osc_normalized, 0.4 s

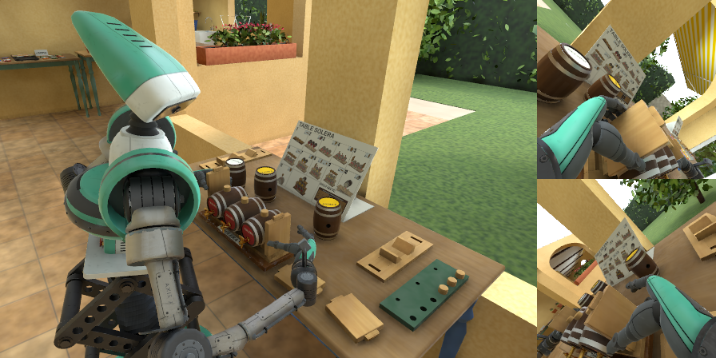R 418 -96 104, -30 95 -11, 95 30 0, 96, tips 15 -12 123, 24 104 125, 6 106 126, -10 40 66, -22 40 59. L 299 273 125, 32 -95 -1, -95 -32 -3, 86, tips 15 8 124, 21 -93 125, 4 -93 125, -13 -93 121, -28 -89 109. Base. Camera 60 -865 712, 32 84 -44, 94 -35 2

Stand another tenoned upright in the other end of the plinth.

[0.000, 0.000, 0.000, 0.000, 0.000, 0.000, -1.00, 0.000, 0.000, 0.000, 0.000, 0.000, 0.000, 0.000, 0.000, 0.000, 0.000, 0.000, 0.000, 0.000, 0.000, 0.000, 0.000, 0.003, -0.038, 0.000, 0.000, 0.000, -0.47, 0.008, 0.000, 0.000, 0.000, 0.000, 0.000, 0.000, 0.000, 0.000, 0.000, 0.000, 0.000, 0.000, 0.000, 0.000, 0.000, 0.000, 0.000]
